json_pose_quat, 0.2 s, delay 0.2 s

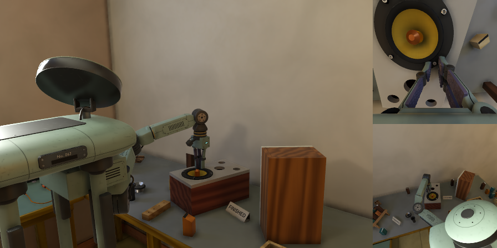R 792 82 172, 0 0 -100, 11 99 0, 16. Base. Camera -332 -899 701, 71 67 -21, 69 -73 -3
{"arm": {"position": [0.792, 0.082, 0.172], "rotation": [0.000, -0.053, -0.999, -0.001], "gripper": 0.016}, "base": [0.000, 0.000, 0.000]}

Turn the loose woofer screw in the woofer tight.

{"arm": {"position": [0.791, 0.086, 0.171], "rotation": [0.000, 0.242, -0.970, 0.000], "gripper": 0.014}}
